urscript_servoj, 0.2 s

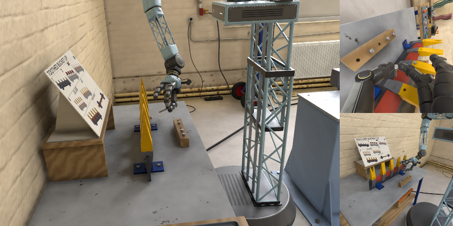R joints 31 84 11 124 -83 -42 -22, 418 129 142, 15 81 -56, 33 50 80, 7, tips 0 -17 175, 30 94 176, 0 14 178, -30 95 176. Torso joints 827. Camera 425 1503 660, -1 -93 -37, -100 2 -4
servoj([0.5495, 1.4663, 0.1873, 2.1675, -1.4507, -0.7247, -0.3811])
rq_move(242)
set_thumb([0.000, -0.017, 0.175])
set_index([0.030, 0.094, 0.176])
set_middle([0.000, 0.014, 0.178])
set_ring([-0.030, 0.095, 0.176])
set_torso([0.827])

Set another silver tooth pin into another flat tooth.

servoj([0.5528, 1.4614, 0.1806, 2.2008, -1.3216, -0.7593, -0.6619])
rq_move(255)
set_thumb([0.000, 0.001, 0.167])
set_index([0.030, 0.094, 0.177])
set_middle([0.000, -0.014, 0.164])
set_ring([-0.030, 0.096, 0.176])
